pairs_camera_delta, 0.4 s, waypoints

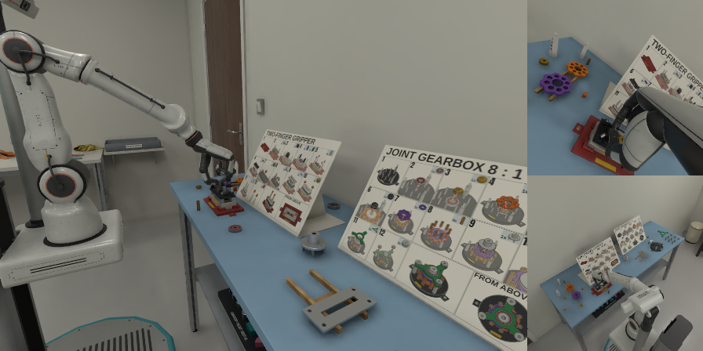R -164 38 1069, 5 97 26, 92 -15 37, 0, tips 25 52 154, 26 77 157, 9 64 89, -14 61 79, -31 59 72. Base. Camera 387, -1 -96 -26

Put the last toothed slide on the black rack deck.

position x=-1 y=+5 z=+0 rotation rx=+0.3 ry=+0.1 rz=+0.1 grip=+1 thumb thumb_x=+2 thumb_y=+9 thumb_z=-4 index index_x=+1 index_y=-9 index_z=-4 middle middle_x=+0 middle_y=+0 middle_z=+0 ring ring_x=+0 ring_y=+0 ring_z=+0 little little_x=+1 little_y=+0 little_z=+1 | base forward=+0 left=+0 turn_left=+0.0
